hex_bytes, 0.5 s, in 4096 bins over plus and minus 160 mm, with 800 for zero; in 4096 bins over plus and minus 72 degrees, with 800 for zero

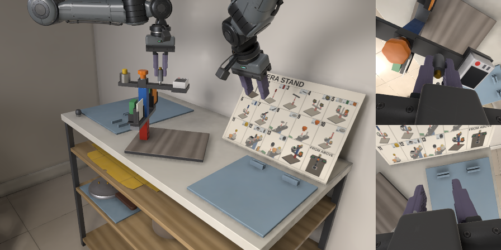R 206 234 811, 38 85 37, 69 0 -72, 43. L -86 236 1008, 0 100 0, 100 0 10, 19. Base. Camera 511, 2 39 92, 100 -4 0

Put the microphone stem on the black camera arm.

8008008008008008008BA8037F6899800800800FF0800800800
